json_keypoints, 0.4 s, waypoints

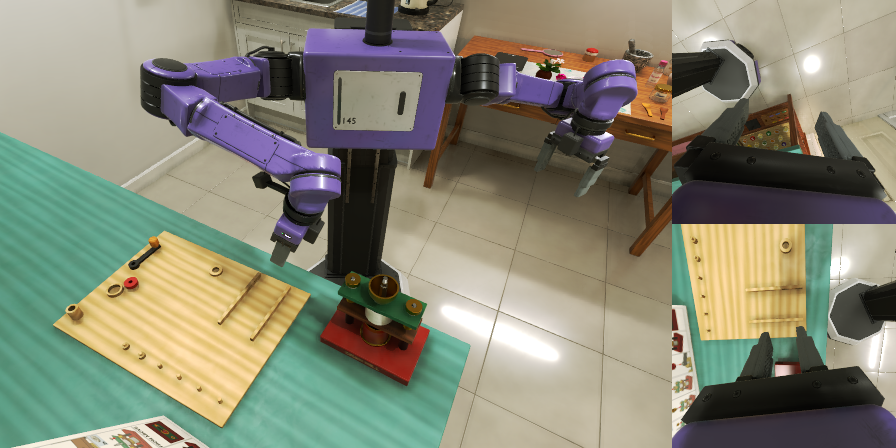R 474 -192 996, -11 -32 -94, -94 33 -1, 35. L 291 409 1051, 0 0 -100, 87 50 0, 94. Base. Camera 978 -98 1553, -72 1 -69, 0 100 2
{"right": {"points": [486.8, -153.1, 1108.3, 500.0, -201.0, 995.7, 448.0, -183.0, 995.4]}, "left": {"points": [290.3, 409.8, 1170.7, 339.9, 437.9, 1050.7, 241.1, 380.9, 1050.8]}, "base": [0.0, 0.0, 0.000]}

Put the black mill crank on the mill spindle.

{"right": {"points": [456.0, -277.8, 1074.5, 453.1, -318.7, 958.4, 416.0, -278.1, 958.1]}, "left": {"points": [290.2, 409.5, 1170.9, 339.7, 437.7, 1050.9, 241.0, 380.7, 1050.9]}, "base": [0.2, 0.1, 0.000]}
